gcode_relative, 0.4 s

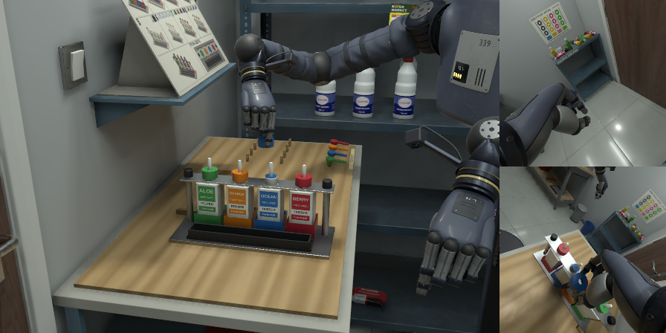R 510 -211 224, 0 0 -100, 11 99 0, 20, tips 15 21 125, 15 68 126, 7 45 63, -10 42 56, -22 42 51. L 499 410 202, 24 -5 -97, -69 -71 -14, 0, tips 15 -37 124, 17 -57 126, 6 -44 74, -10 -40 66, -21 -39 60. Base. Camera 915 931 610, -29 -89 -35, -95 31 -1

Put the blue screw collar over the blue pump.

T1 G91 G1 X6.3 Y54.1 Z16.2 A-0.3 B0.0 C15.1 S4.9
T2 G91 G1 X0.0 Y0.0 Z0.0 A0.0 B0.0 C0.0 S0.2
